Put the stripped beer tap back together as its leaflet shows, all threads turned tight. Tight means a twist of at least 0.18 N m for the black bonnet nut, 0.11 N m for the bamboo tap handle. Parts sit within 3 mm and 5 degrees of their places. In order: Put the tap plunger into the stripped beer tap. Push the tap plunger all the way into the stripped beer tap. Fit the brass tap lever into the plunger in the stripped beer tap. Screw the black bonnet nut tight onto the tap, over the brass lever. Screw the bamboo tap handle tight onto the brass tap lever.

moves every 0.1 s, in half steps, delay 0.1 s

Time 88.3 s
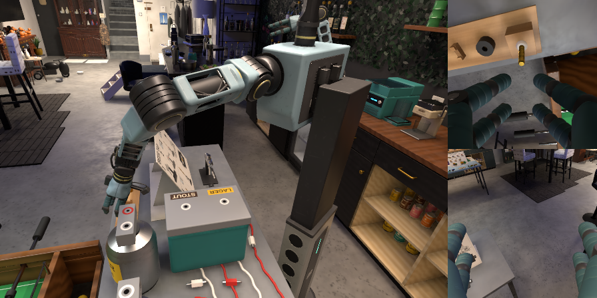C530 R561524600410535525529507596112t519434631i519566631m481566631r481434631e633573560 L414653415466594500500500400022t519519631i519481631m481480631r481519631e469546376

hold
L504518499
L504536499t500499500
L504546499i500501500m500501500r500499500
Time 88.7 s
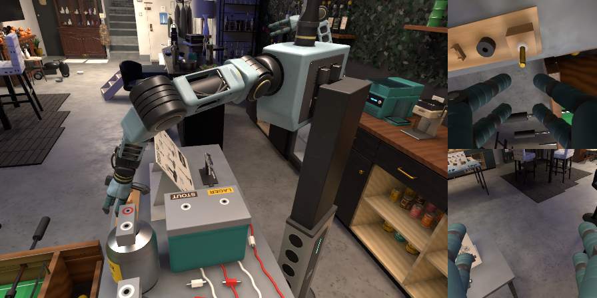C530 R561524600410535525529507596112t519434631i519566631m481566631r481434631e633573560 L414656415466594500500500400021t519519631i519481631m481480631r481519631e468548376

L503542497t500498499i500503500m500503500r500497500
L501532497t500496499i500505499m500504499r500495499
L502522499t500495500i500504500m500503500r500496500
L502514499i500504500m500504500r500496500
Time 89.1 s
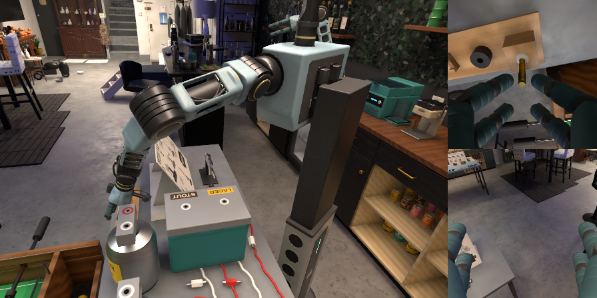C530 R561524600410535525529507596112t519434631i519566631m481566631r481434631e633573560 L414662415466594500500500400014t519515631i519485630m481483630r481516630e468552378

Lt500496501i500503501m500503501r500497501
L501502497t500495500i500504500m500503500r500496500
Lt500495500i500504500m500504500r500496500
Lt500494500i500505500m500504500r500495500
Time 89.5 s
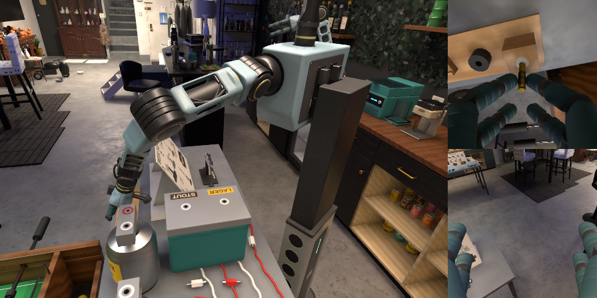C530 R561524600410535525529507596112t519434631i519566631m481566631r481434631e633573560 L414663415466594500500500400005t519510631i519488631m481487631r481512631e467553378

Lt500500499i500499500m500504500r500496500
L502500499t500500499i500499500m500504500r500495500
Lm500504500r500495500
Lm500504500
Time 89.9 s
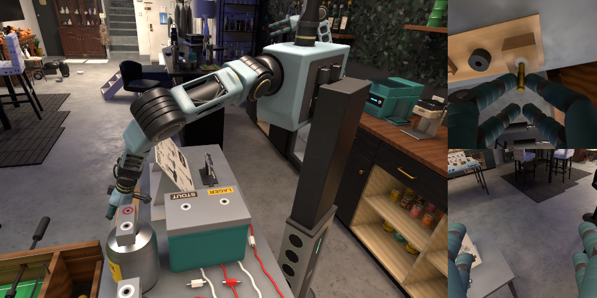C530 R561524600410535525529507596112t519434631i519566631m481566631r481434631e633573560 L414663415466594500500500400006t519509631i519487631m481492631r481506631e467553378

Lm500504500
Lt500496498i500507497m500505497r500494497
Lt500492497i500513495m500511495r500488494
L502486499t500490495i500517492m500515492r500484491
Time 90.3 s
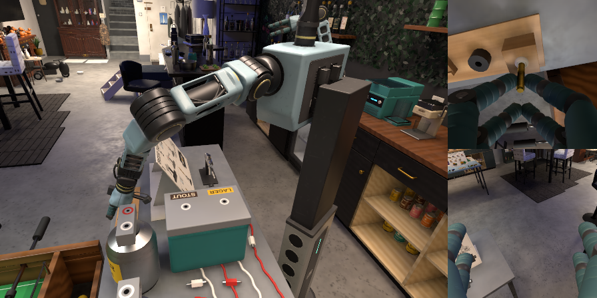C530 R561524600410535525529507596112t519434631i519566631m481566631r481434631e633573560 L414663415466594500500500400003t519508630i519489631m481493631r481505631e467553378

L502466499i500516493
L502446499
L502432499t500491496
L503416507500502500500
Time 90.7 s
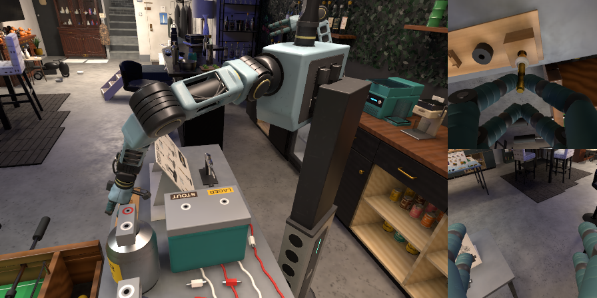C530 R561524600410535525529507596112t519434631i519566631m481566631r481434631e633573560 L414656415466594500500500400002t519507630i519489631m481493631r481504630e468548376

L501394521498506501500
L500378540496512500500e519444482
L502368561496520500500e520456484
L504368580496526500500
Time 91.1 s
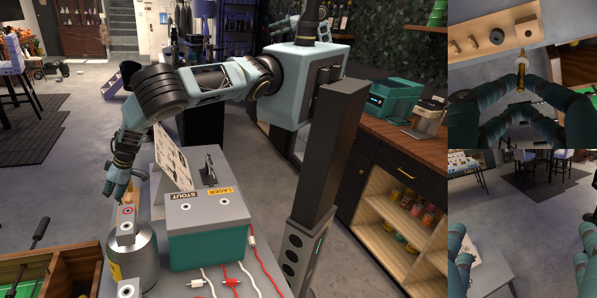C530 R561524600410535525529507596112t519434631i519566631m481566631r481434631e633573560 L414636421466594500494498400002t519507630i519489631m481493631r481504630e471538373

L509370593496532500500
L513376602497536499500
L517382609498538501500
L526386610498540501500
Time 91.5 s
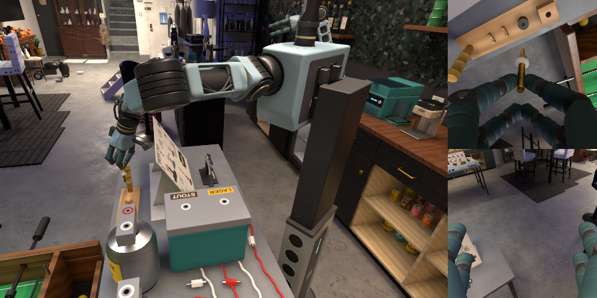C530 R561524600410535525529507596112t519434631i519566631m481566631r481434631e633573560 L416615437466594505475496403002t519507630i519489631m481493631r481504630e472536373

L535388611498540501500
L550392609497540499500
L565400606497542499500
L584414603497544499500
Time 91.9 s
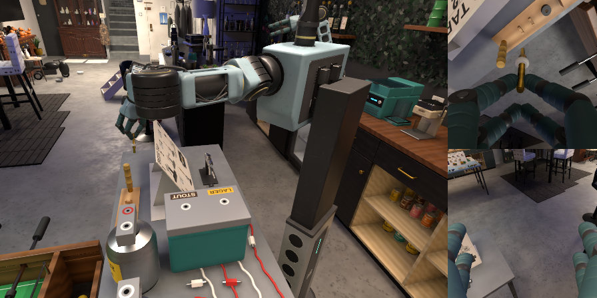C530 R561524600410535525529507596112t519434631i519566631m481566631r481434631e633573560 L424597456468594511453494412002t519507630i519489631m481493631r481504630e467542378

L599430599497546499500
L613458596497550497500
L623490595497552497500
L624522592497554499500e465556577
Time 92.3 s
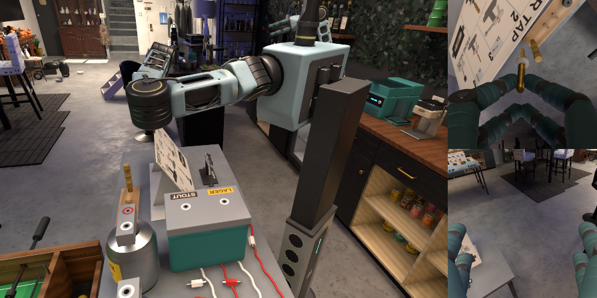C530 R561524601410535525529507596112t519434631i519566631m481566631r481434631e633573560 L442588473473595517430493429002t519507630i519489631m481493631r481504630e460552389

L621550589499554498500
L613570584500552500500
L606586582500552500500
L599596580501550497500
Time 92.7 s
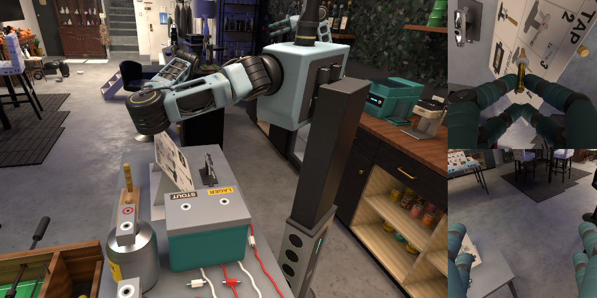C530 R561525601410535525529507596112t519434631i519566631m481566631r481434631e633573560 L462599488479595523412492454002t519507630i519489631m481493631r481504630e456563402

L593602578502550495500
L588608576507546489500
L585612573511544485500
L576606565511538483500
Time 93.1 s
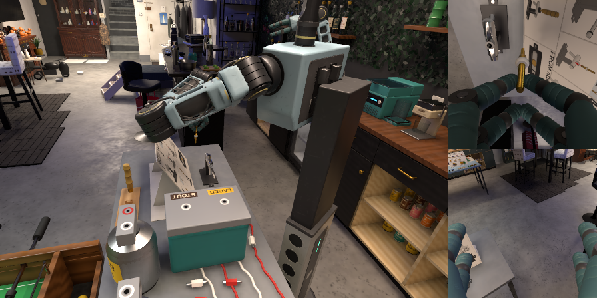C530 R562525601410535525529507596112t519434631i519566631m481566631r481434631e633573560 L478617502491595529402497480002t519507630i519489631m481493631r481504630e458574413

L561590554510532488500
L544568537508522493500
L526544522
L512524510502506499500
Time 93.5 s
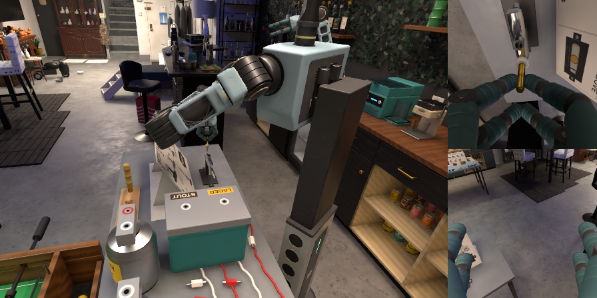C530 R562525601410535525529507596112t519434631i519566631m481566631r481434631e633573560 L487630510501594534400503495002t519507630i519489631m481493631r481504630e462581418

L505512502
hold
hold
hold
